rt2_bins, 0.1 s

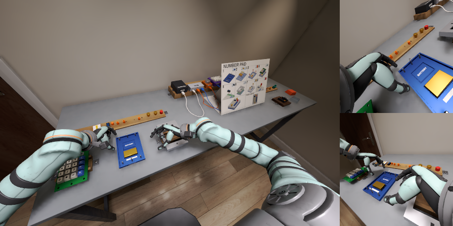R 412 -114 72, -14 81 -57, 99 17 -1, 35, tips 13 7 104, 13 72 106, 5 37 63. L 498 49 43, -3 -31 -95, -98 20 -4, 40, tips 13 -3 104, 13 -75 106, 6 -36 62. Base. Camera 175 -37 490, 62 -33 -71, -40 -91 8

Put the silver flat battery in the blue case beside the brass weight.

0 128 128 128 128 128 128 146 128 128 128 128 128 128 128 128 128 132 131 128 123 126 151 130 128 128 128 128 128 128 128 128 128 128 128 128
